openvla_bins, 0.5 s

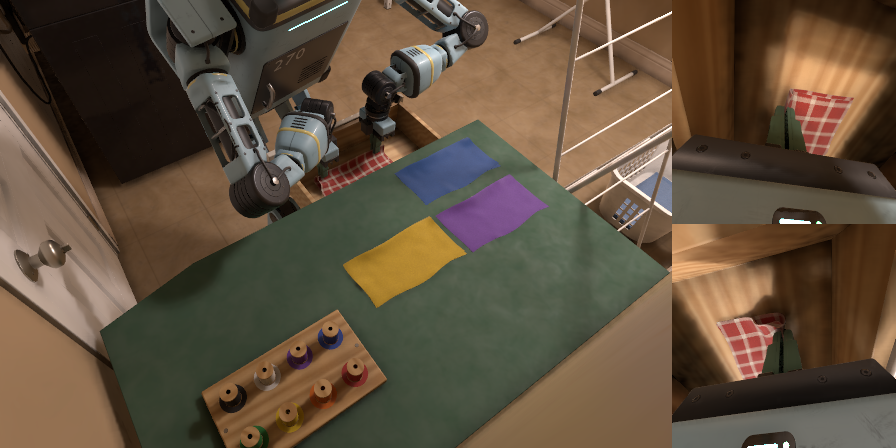R -38 -149 1258, 5 61 79, -56 -64 53, 2. L 118 -229 1320, 2 63 78, 54 64 -54, 2. Base. Camera 1645, 0 -58 -81

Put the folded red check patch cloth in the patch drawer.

127 128 128 128 129 129 29 128 128 128 127 129 128 28 128 128 128
